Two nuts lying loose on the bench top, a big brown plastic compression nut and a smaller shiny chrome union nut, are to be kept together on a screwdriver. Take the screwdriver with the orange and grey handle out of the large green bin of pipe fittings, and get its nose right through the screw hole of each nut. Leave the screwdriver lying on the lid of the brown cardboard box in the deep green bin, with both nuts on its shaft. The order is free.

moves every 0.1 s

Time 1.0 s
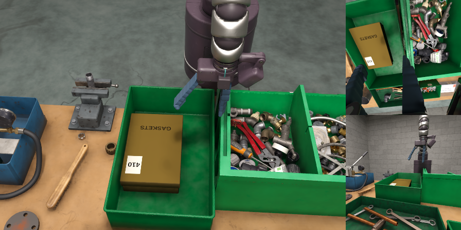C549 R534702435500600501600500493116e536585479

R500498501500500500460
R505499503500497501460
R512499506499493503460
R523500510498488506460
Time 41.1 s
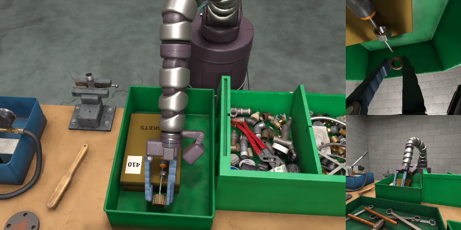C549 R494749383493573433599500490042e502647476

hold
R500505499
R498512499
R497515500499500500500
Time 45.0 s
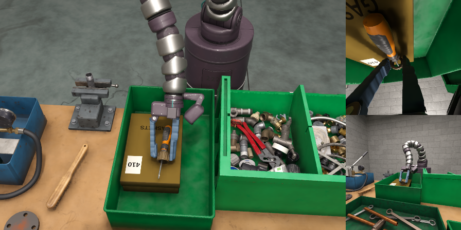C549 R497751424493573432600500490042e483651513

hold
hold
hold
R502495503
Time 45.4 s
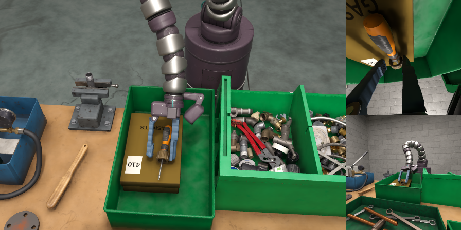C549 R497751424494573432600500490057e483651513

R504488507
R505481510
R505476511
R504471512503499500500
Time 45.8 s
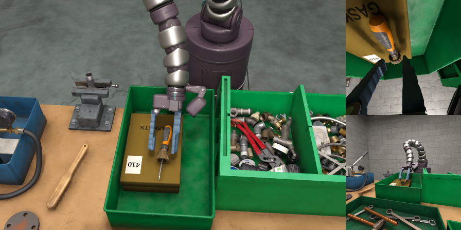C549 R498745428493573432600500490057e485643517

R504465514506499500500
R502460514507500500500
R502460514508500499500
R502462512508500499500
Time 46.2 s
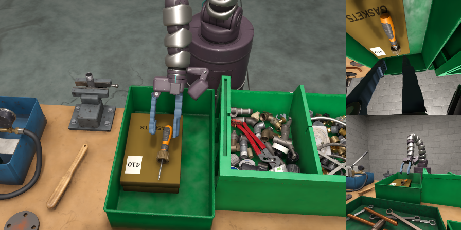C549 R499729434494579440600500491057e501618516

R502470510507500499500
R502479507505500500500
R501488503
hold
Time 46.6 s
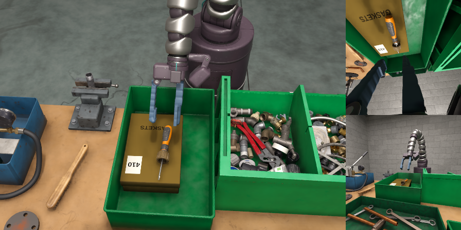C549 R500720438494584446600501490057e515607515

hold
hold
Re502500499
hold
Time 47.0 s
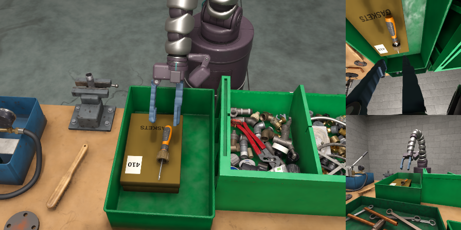C549 R500720437494584446600501490057e515607515

R501498501
hold
hold
hold
